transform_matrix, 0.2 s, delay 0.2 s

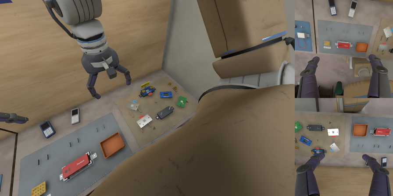R 328 -112 334, 0 -1 -100, 15 99 -1, 100, tips 0 -59 146, 0 57 147. L 358 200 372, 0 0 -100, 0 -100 0, 126, tips 0 75 146, 0 -74 147. Base. Head -42 54. Camera 71 -47 606, 43 -39 -81, -67 -75 0
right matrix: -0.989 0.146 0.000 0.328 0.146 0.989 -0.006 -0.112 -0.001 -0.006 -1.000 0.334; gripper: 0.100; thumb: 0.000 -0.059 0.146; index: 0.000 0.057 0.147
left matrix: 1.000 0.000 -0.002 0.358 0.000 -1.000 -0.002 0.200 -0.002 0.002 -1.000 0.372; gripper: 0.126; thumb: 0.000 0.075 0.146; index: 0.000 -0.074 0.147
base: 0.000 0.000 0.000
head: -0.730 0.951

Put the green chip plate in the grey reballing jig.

right matrix: -0.907 0.421 0.002 0.296 0.421 0.907 0.001 -0.225 -0.002 0.002 -1.000 0.224; gripper: 0.074; thumb: 0.000 -0.049 0.146; index: 0.000 0.040 0.140
left matrix: 1.000 0.001 -0.002 0.358 0.001 -1.000 -0.001 0.199 -0.002 0.001 -1.000 0.373
head: -0.728 0.950
